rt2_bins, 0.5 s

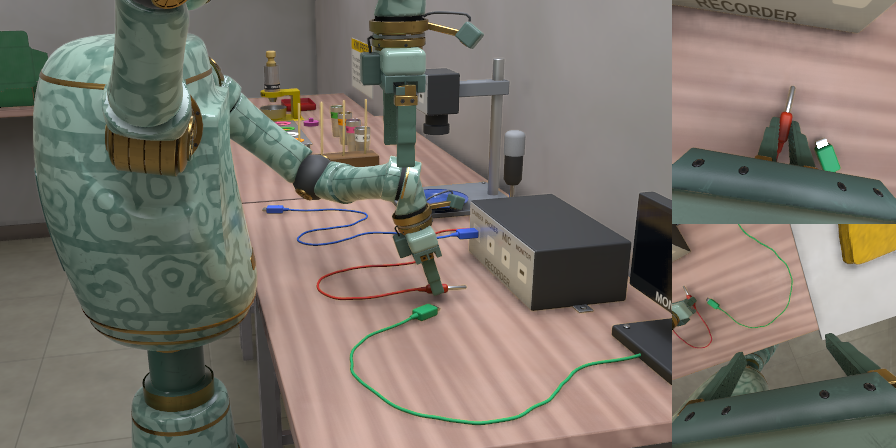R 350 -322 370, 0 0 -100, 0 -100 0, 110. L 470 34 25, 31 0 -95, 1 -100 1, 14. Base. Camera 213 -1271 591, 6 95 -32, 100 -7 -2

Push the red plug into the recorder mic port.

0 128 128 128 128 128 128 0 163 145 155 130 127 145 255 128 128 128
